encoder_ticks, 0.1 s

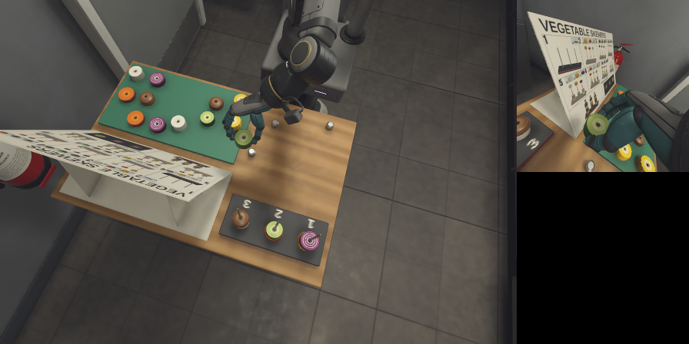R joints -19 8 -9 101 -44 61 122, 522 -30 166, 38 3 -92, 8 -100 0, 35, tips 13 14 104, 18 62 105, 4 62 105. Torso joints 447. Base. Camera 771 81 690, -33 -10 -94, -32 95 1
1831,2142,1940,3193,1548,2744,3432,35,13,14,104,18,62,105,4,62,105,447,0,0,2048

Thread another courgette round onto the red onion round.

1820,2163,1967,3142,1565,2704,3344,21,14,28,102,18,53,103,4,56,104,447,0,0,2048
